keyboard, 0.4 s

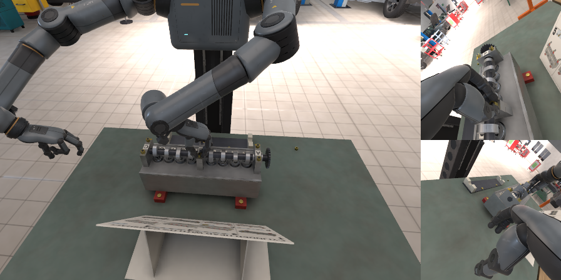R -504 519 487, 0 100 -1, 97 0 25, 72, tips 17 2 124, 28 91 125, 6 91 125, -13 40 67. L -44 511 469, 0 100 0, -97 0 -25, 6, tips 17 -34 124, 24 -57 125, 6 -56 125, -13 -40 66. Base. Camera 704, -1 69 72, 100 2 0

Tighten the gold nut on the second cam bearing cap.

R> x1 L> a1 w1 e35 x6 thumb 1 -12 -5 index 0 7 -3 middle 0 6 -2 ring 0 0 -4
